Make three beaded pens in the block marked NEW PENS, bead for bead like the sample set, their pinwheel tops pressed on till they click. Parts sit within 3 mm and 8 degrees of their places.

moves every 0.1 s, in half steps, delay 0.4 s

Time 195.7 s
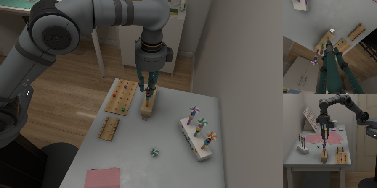C550 R507619358500600503446503416030e453542333

hold
hold
R501498499500500500492
hold
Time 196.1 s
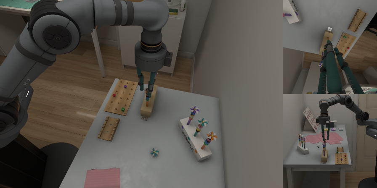C550 R507620359500600501433501426038e453542335

hold
hold
hold
hold
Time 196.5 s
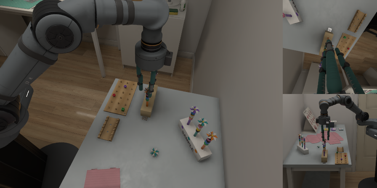C550 R508619359500600500432500426039e454542335

R496500499
R493500496
R494500494
hold
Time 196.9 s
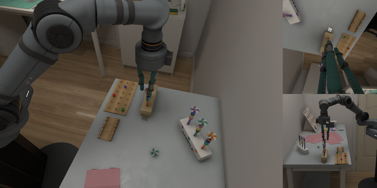C550 R508620359500600500432500426033e454542335

R503500500
R504500501500500500503
hold
hold
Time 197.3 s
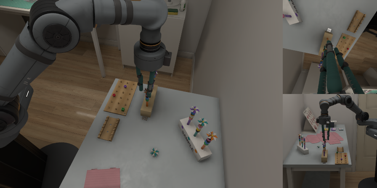C550 R507620358500600500432500426033e453542334

R500500500
hold
hold
R500500500500500500507
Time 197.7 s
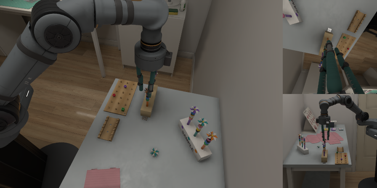C550 R507620358500600500432500426036e453542334

hold
hold
hold
R500498500
R500486500
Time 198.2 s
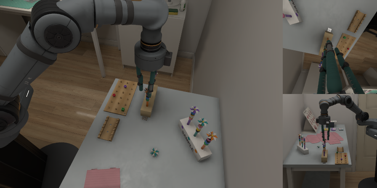C550 R507620359500600500432500426042e453542334

R501476499
R502480483
R505490466
R507508440500506500500
R511526422500512500500
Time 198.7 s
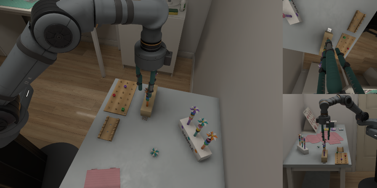C550 R507618358500600500432500426043e453541334

R512542415500518500500e504514443
R512554415500524500504
R512564418500526500500
R511568422500526500500
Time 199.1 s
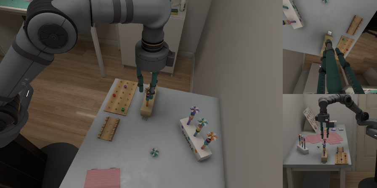C550 R508617349500600500430500428043e453540327

R511572425500526500500
R511572425501524499500
R511570428500518497500
R511562436499512499500
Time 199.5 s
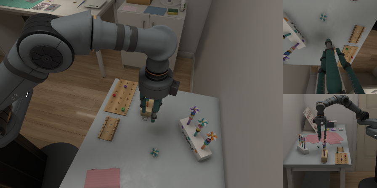C550 R511628332500600500420500440047e454544318

R509546453
R505530469
R502514483
hold
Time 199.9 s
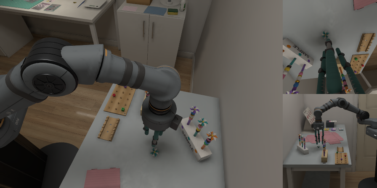C550 R513646314500600500411500455047e459553307

hold
hold
R497512500
R496524499
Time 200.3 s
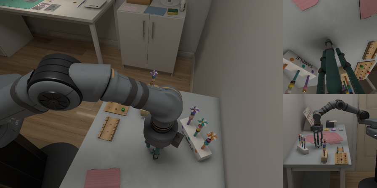C550 R514651308500600500410500457047e460555304

R497526500
R500520500
hold
R500504500
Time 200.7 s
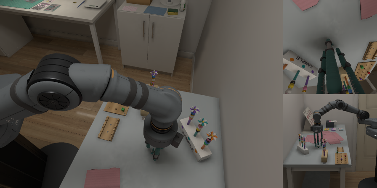C550 R514653308500600500410500456047e460556304

R500500500
R500500500501500499460
R500500500501500499460
R500500500500500500460
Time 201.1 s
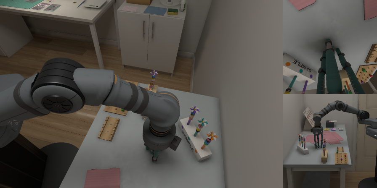C550 R514657308500600500410500457047e460557304

R500500500500500500460
hold
hold
hold
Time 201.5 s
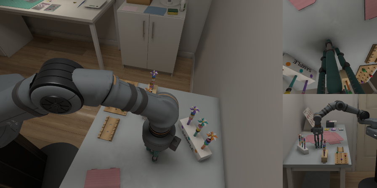C550 R514657308500600500410500456034e460557304

hold
R501496501
R500480506
R499460510
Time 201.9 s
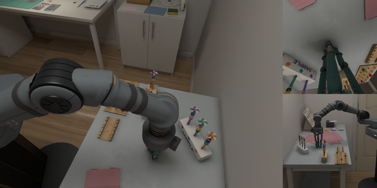C550 R514657308501600500410501457030e460557304

R498436526499498501500e488474516
R497418541499494501500
R497408555499488501500
R497408564501482501500
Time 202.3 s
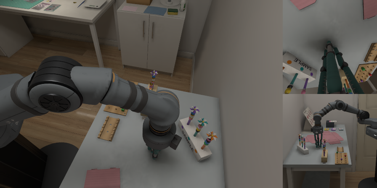C550 R514652309501600500410501457030e459554305

R496416571501478501500
R495422578499476501500
R495432586499476501500
R495442598499476501500
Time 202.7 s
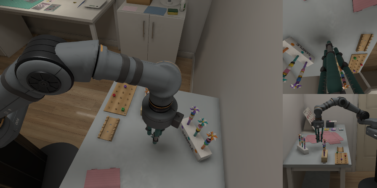C550 R513633320501600500414501449030e456546311

R495458603499476501500
R495472606500478500500
R495492603500484500500
R495506598500490500500
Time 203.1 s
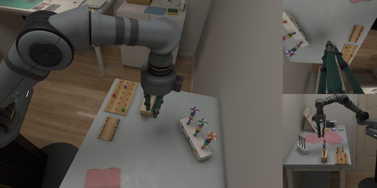C550 R512617339501600500425500434030e455541323

R497510575500494500500
R498510548
R499506521e502512510
hold
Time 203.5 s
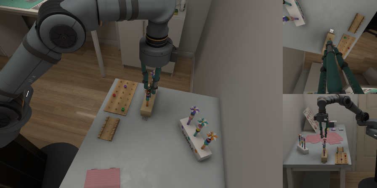C550 R511615362500600500433500425030e456544339

hold
hold
R503504514
R506510522501498501500
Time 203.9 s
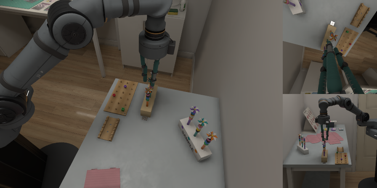C550 R511616368500600500434500425030e457546343

R505516518
R503518506501500499500
R499516501
R497514500
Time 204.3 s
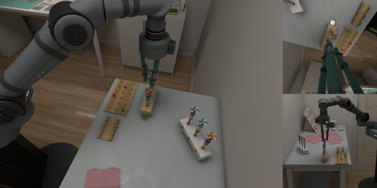C550 R511617371500600500435500424030e458547345

R497512503
R497510503
R499506499
hold
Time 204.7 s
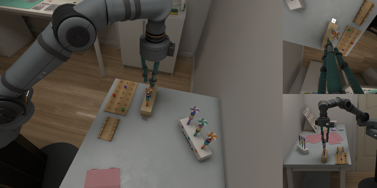C550 R511621372500600501435501424030e458548345

R501498499503500500500
R500492500507500501500
R500490500
hold
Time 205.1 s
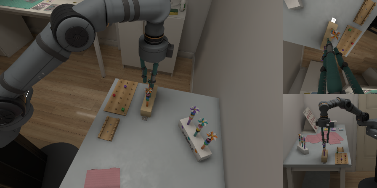C550 R510621372500600501435501424030e458548344

hold
hold
hold
R501504501500502500500
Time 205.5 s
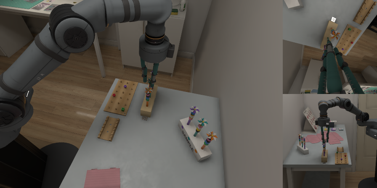C550 R511620372500600504435503424030e458548343

R500508503500504500500
R500508503
R501502501500502500510
R501500501497500500500
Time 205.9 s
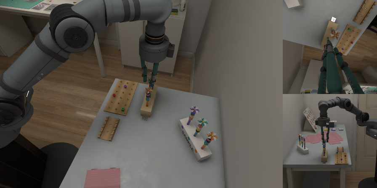C550 R511620372500600504435503424030e458548343

R501500501496500499500
R501500501496500499500
hold
R500500500500500500492
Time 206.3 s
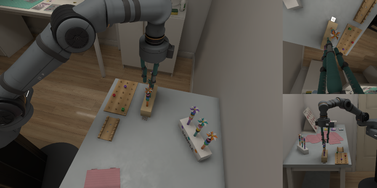C550 R511621372500600502433502425039e458548344

hold
R500500500
hold
hold
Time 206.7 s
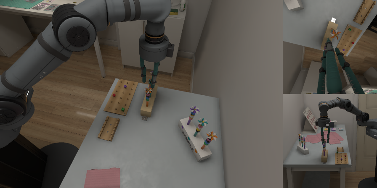C550 R511621372500600501433501426038e458548345

hold
R497500500
R496500499
R496500499
R499500499
R501500499
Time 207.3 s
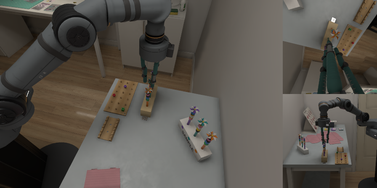C550 R511621372500600501433501426032e458548345

R504500498500500500503
hold
hold
hold
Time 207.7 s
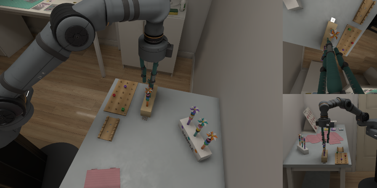C550 R510621372500600501433501425032e457548345

hold
hold
R500500500500500500507
hold
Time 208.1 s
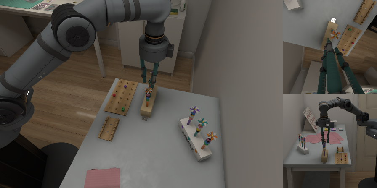C550 R511621372500600501433501425035e458548345

hold
hold
R500498500
R500484500
R500466497500502500500
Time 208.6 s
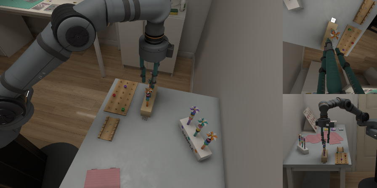C550 R511621372500600501433501425042e458548345

R496446490500512500500
R491432480500524500528
R489428471499540501500
R488428466499554501500
R486432465499556501500
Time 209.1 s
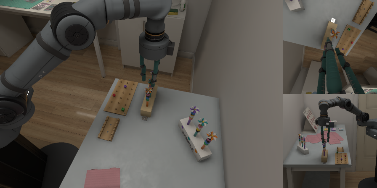C550 R511616372500600501432501427042e457545345

R485440461499546501500
R486458465499528501500
R491476472
R495492485
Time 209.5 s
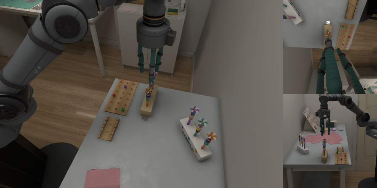C550 R508600365501600501412501453062e454539342

R498500496499500501500
hold
hold
hold
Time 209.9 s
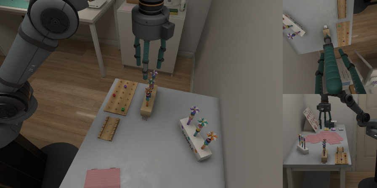C550 R506592359501600501405501469070e453536340

hold
hold
hold
hold
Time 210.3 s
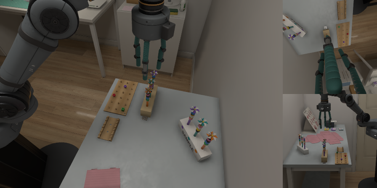C550 R506592358500600500405500469070e453536340

hold
hold
hold
hold
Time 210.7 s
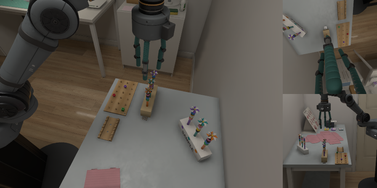C550 R506592358500600500405500469070e453537340

hold
hold
hold
hold
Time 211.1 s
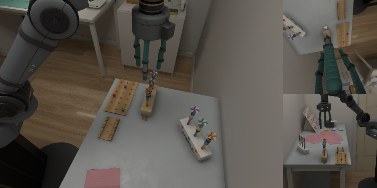C550 R506592358500600500405500469070e453537340

done
